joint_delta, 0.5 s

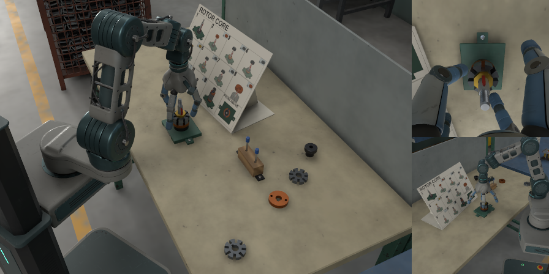R joints 82 -88 15 112 0 54 -99, 435 -127 88, 0 0 -100, -26 97 0, 59, tips 0 -42 164, 96 0 157, 0 36 164, -96 0 156. Torso joints 594. Base. Camera -470 -880 1024, 60 43 -67, 58 -81 0

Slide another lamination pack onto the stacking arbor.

R500500500500500500500601t500449493i498500500m500557494r502500500 B500500500
